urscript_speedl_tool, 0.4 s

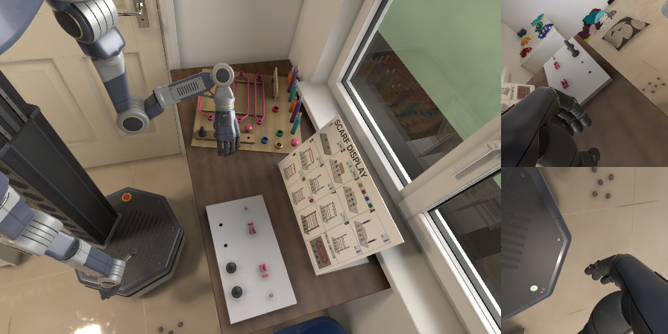R -426 1192 195, -76 58 29, 41 78 -48, 96, tips 15 -12 123, 21 106 124, 4 106 125, -13 107 122, -28 104 102. L -5 789 550, 1 100 -2, -18 2 98, 29, tips 15 -25 124, 21 -69 125, 4 -69 125, -13 -69 122, -28 -71 109. Base. Camera 1656, 10 85 52, 99 -12 0

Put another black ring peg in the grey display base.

speedl(in_tool([0.000, 0.000, 0.000, 0.00, 0.00, 0.00]), a=5) # right
rq_move(0) # right
set_thumb([0.000, 0.000, 0.000]) # right
set_index([0.000, 0.000, 0.000]) # right
set_middle([0.000, 0.000, 0.000]) # right
set_ring([0.000, 0.000, 0.000]) # right
set_little([0.000, 0.000, 0.000]) # right
speedl(in_tool([-0.007, 0.126, -0.009, -0.01, 0.01, 0.08]), a=5) # left
rq_move(178) # left
set_thumb([0.000, 0.000, 0.000]) # left
set_index([0.000, 0.000, 0.000]) # left
set_middle([0.000, 0.000, 0.000]) # left
set_ring([0.000, 0.000, 0.000]) # left
set_little([0.000, 0.000, 0.000]) # left
set_base([0.000, 0.000, 0.000])
